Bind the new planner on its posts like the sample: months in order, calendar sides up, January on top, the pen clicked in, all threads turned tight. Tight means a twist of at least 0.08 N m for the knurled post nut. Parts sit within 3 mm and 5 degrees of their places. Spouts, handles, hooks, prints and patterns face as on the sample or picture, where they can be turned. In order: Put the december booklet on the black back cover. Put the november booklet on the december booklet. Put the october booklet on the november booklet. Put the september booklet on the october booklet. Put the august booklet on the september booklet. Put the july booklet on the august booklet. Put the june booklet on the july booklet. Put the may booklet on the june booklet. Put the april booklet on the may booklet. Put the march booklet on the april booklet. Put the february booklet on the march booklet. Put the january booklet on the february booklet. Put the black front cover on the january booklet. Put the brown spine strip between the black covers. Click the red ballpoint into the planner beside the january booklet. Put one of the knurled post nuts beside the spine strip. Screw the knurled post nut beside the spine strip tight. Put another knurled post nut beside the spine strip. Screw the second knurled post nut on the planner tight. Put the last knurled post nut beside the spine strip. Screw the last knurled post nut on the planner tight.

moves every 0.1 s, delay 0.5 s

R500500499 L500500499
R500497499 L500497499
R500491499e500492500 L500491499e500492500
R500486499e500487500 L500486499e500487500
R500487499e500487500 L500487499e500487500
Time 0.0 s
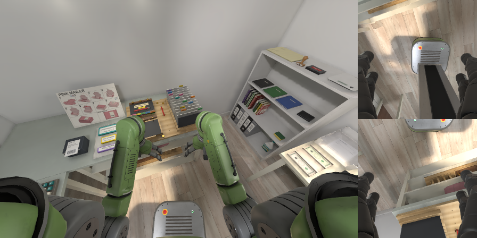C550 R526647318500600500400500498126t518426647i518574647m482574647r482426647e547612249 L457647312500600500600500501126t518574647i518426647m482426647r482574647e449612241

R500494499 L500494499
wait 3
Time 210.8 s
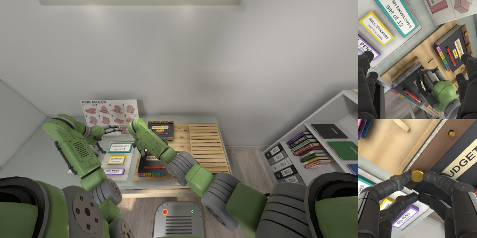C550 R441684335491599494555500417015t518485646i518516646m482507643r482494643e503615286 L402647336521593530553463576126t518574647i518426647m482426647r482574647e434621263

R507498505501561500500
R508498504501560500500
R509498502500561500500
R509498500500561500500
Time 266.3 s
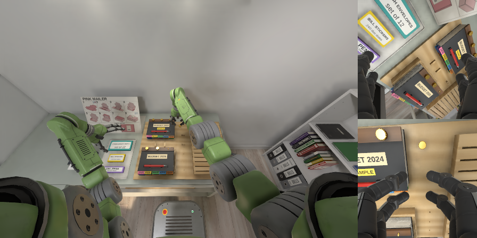C550 R498671386500600500600500497028t519478647i518522647m482521647r482478647e524597313 L405647339522593530555463575126t518574647i518426647m482426647r482574647e433622265

R530499502500505500500 L523498518501504500500 B494502523
R530499502500505500500 L524499518501505500500 B494502523
R530499501500504500500 L524499517501505500500 B494502523
R530499500500504500500 L524498517500505500500 B495502524
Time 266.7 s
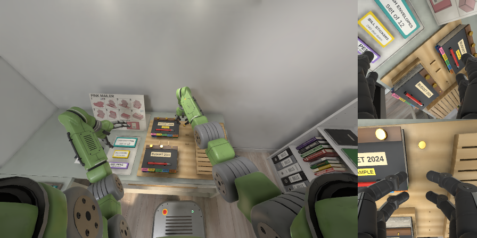C550 R509671387500600500600500492028t519478647i518522647m482521647r482478647e529599313 L412647346523593528560463571126t518574647i518426647m482426647r482574647e434622269

R528499500500505500500 L523499516500504500500 B494502523
R526499500500504500500 L522499514501504500500 B495502521
R524500499500504500500 L520499512501504500500 B495502519
R522499498500503500500 L518498511500503500500 B496501517
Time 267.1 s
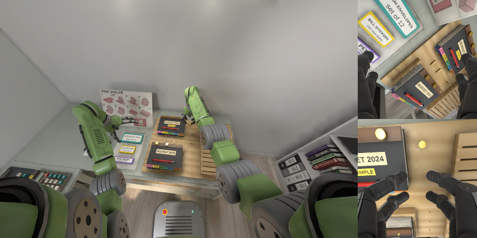C550 R520671389500600500599500485028t519478647i518522647m482521647r482478647e535600313 L421647353525593527564463568126t518574647i518426647m482426647r482574647e436622273

R519499498500503500500 L516499509500503500500 B496501514
R515499499 L513499507 B497501512
R512499499500502500500 L510499505501502500500 B498501509
R507499498 L506499502 B499500506
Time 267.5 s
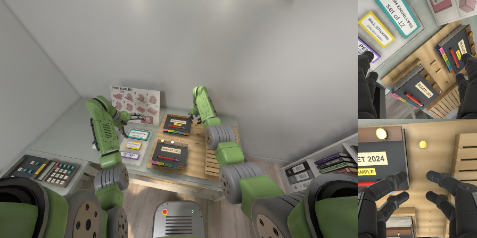C550 R532671389499600500598500478028t519478647i518522647m482521647r482478647e541601312 L431647361527593525569463563126t518574647i518426647m482426647r482574647e437621279

R504499498 L503500501
hold
L501499499
hold
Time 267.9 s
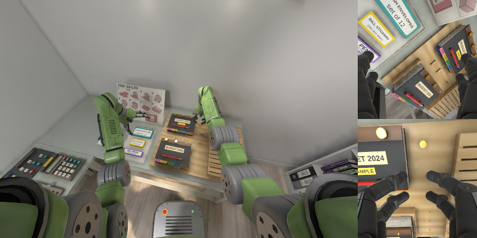C550 R538671389499600500597501475028t519478647i518522647m482521647r482478647e544602312 L436647365527593524571463561126t518574647i518426647m482426647r482574647e438621282

hold
hold
R503495502500490500500
R507490506500479500500
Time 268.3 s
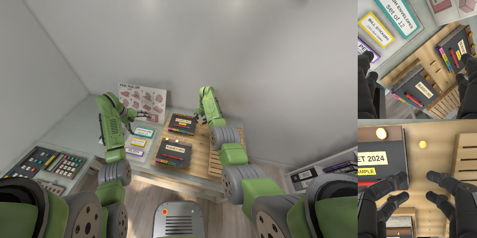C550 R539671389499600500597500475028t519478647i518522647m482521647r482478647e544602312 L437647365528593524571463560126t518574647i518426647m482426647r482574647e439621282

R511484510500469500500
R513482511500463500500
R514480512501460500500e506480513
R513482511501462500500e506483514 Le500500502
R510485509500469500500e505486512 Le500498502
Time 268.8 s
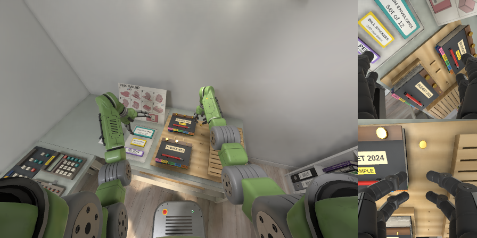C550 R540669390500600500599500484028t519478647i518522647m482521647r482478647e545599314 L437647365528593525571463560126t518574647i518426647m482426647r482574647e439621282

R507488505500478500500e503491510 Le500497501
R504494501500488500500e502497505 Le500497501
R502497499
hold
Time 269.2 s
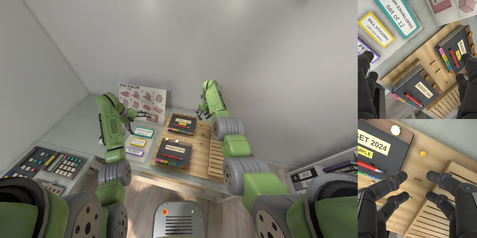C550 R544663395500600500595500530028t519478647i518522647m482521647r482478647e546593317 L437647365528593525571463560126t518574647i518426647m482426647r482574647e439621281

hold
hold
hold
hold
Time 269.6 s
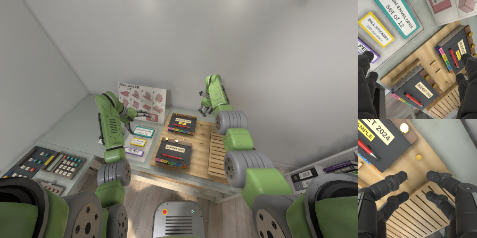C550 R548658398500600500580501560028t519478647i518522647m482521647r482478647e548589321 L437646365528593525571463560126t518574647i518426647m482426647r482574647e439619281

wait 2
R500501497e500497502 L500501499e499504503
R500506497 L500506499e499509503
R500514498e499516501 L500513499e500515503
R500520498e500524501 L501520499e500521501
R500526498e499527501 L501526499e500527502
R500529499e499527502 L501530499e500529501
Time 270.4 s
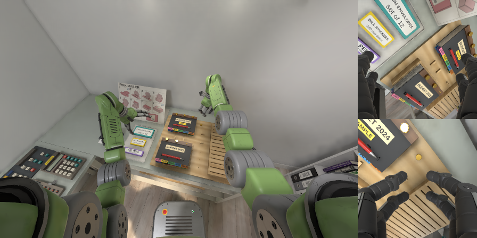C550 R548658398500600500580500560028t519478647i518522647m482521647r482478647e548588321 L437646365528593525571463560126t518574647i518426647m482426647r482574647e439619281

R500531498e500526502 L500531498e500528500
R500526498e500523502 L500526498e500525501
R500522498e500522501 L500522499e500523502
R500520498e500522501 L500521499e500522502
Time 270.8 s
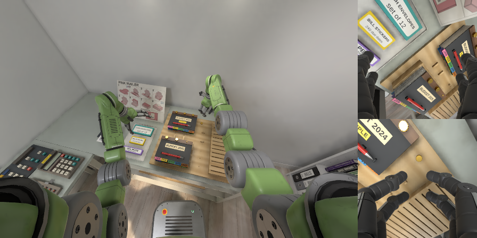C550 R548658398500600500580500560028t519478647i518522647m482521647r482478647e548589321 L437647365528593525571463560126t518574647i518426647m482426647r482574647e439620282

R500521498e500521501 L500522499e500522502
R500520498e500520501 L500520499e500522502
R500516498e500519501 L501516499e499520503
R501508498e500512501 L501508499e499512503
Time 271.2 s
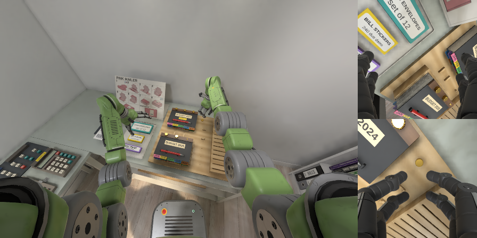C550 R547661398500600500580500560028t519478647i518522647m482521647r482478647e548589321 L437649365528593524571463560126t518574647i518426647m482426647r482574647e439620281

R501502498 L500502499
hold
hold
hold
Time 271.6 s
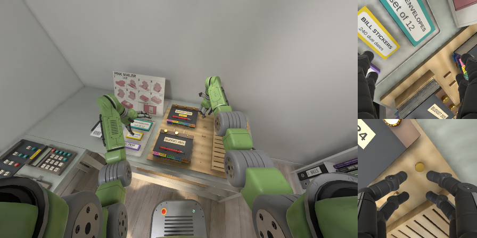C550 R547660398500600500580501560028t519478647i518522647m482521647r482478647e548590321 L437648365528593525571463560126t518574647i518426647m482426647r482574647e439621281

hold
R502507499
R503515499
R503517499
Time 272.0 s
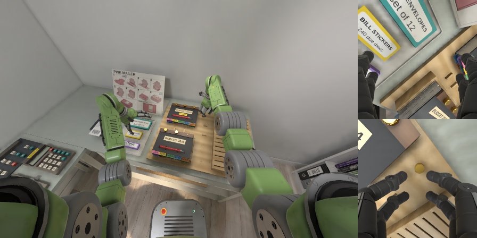C550 R547659398500600500580500560028t519478647i518522647m482521647r482478647e548590321 L437647365528593525571463560126t518574647i518426647m482426647r482574647e439621282

R502514498501499499500
R502511498
R501511498500500500500
R501509499
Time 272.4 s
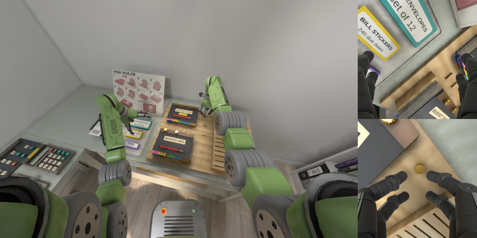C550 R548661398500600500580500560028t519478647i518522647m482521647r482478647e548590321 L437648365528593525571463560126t518574647i518426647m482426647r482574647e439621282

R500507498
R500504498
hold
Ri500501500m500501500
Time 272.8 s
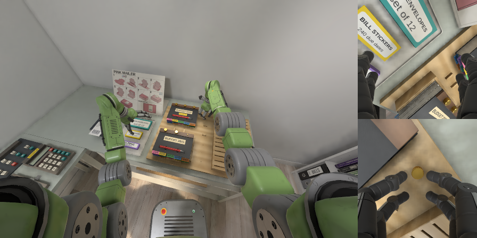C550 R549668398501600500579500561028t519478647i518522647m482521647r482478647e548592321 L437648365528593525571463560126t518574647i518426647m482426647r482574647e439621282

Rt500503500i500498500m500498500r500502500
Rt500505500i500495500m500495500r500504500
hold
Rt500505500i500495500m500495500r500504500
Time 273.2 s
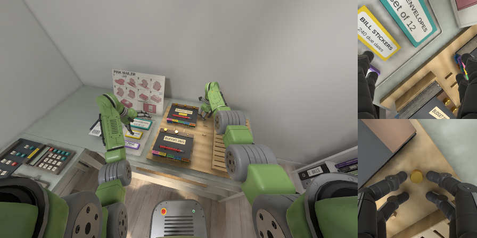C550 R549670399500600500580500561027t519478647i518521646m482521647r482478646e548591323 L437648365528593525571463560126t518574647i518426647m482426647r482574647e439621282

Rt500505500i500495500m500495500r500504500
Rr500504500
Rt500502499i500497499m500498499r500502499
Rt500504498i500492497m500494498r500506498
Rt500508497i500487495m500490496r500510496
